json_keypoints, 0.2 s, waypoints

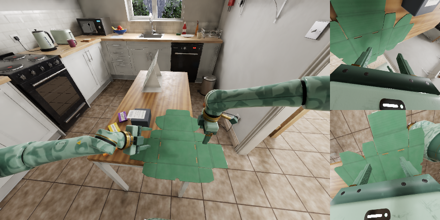R 491 -152 139, 0 0 -100, -100 1 0, 80. L 444 116 136, 56 -50 -67, 76 0 64, 70. Base. Camera 158 7 596, 73 7 -68, 10 -100 0
{"right": {"points": [490.8, -151.5, 258.7, 540.8, -152.5, 138.7, 440.7, -151.4, 138.7]}, "left": {"points": [377.6, 175.2, 216.1, 478.9, 115.3, 165.3, 410.1, 115.7, 107.3]}, "base": [0.0, 0.0, 0.000]}

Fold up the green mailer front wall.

{"right": {"points": [490.6, -151.1, 258.6, 540.6, -152.1, 138.6, 440.5, -151.0, 138.6]}, "left": {"points": [377.5, 175.5, 216.0, 478.8, 115.7, 165.2, 410.0, 116.1, 107.3]}}
